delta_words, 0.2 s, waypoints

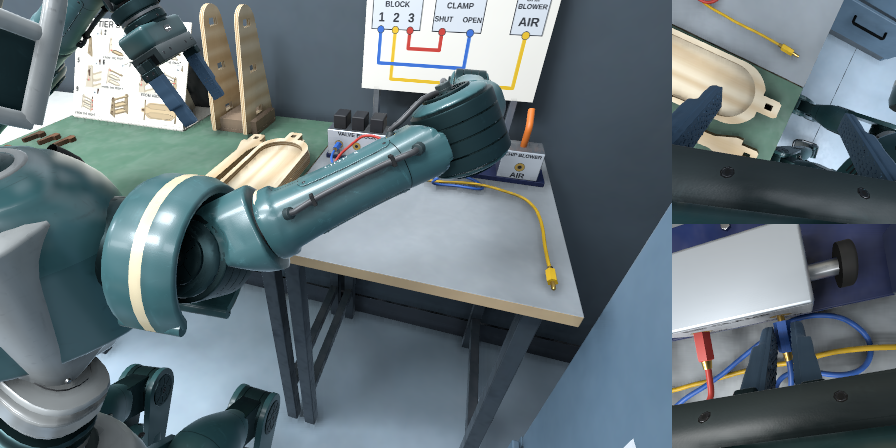R 247 387 752, 11 88 46, 95 4 -30, 14. L -214 198 586, 44 90 -4, -9 0 -100, 110. Base. Camera 1288, -1 60 80, 100 1 0

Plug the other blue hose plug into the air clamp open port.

R up 1 away 13 tipaway 1 close 14 L away 1 tipaway 0 B500500500
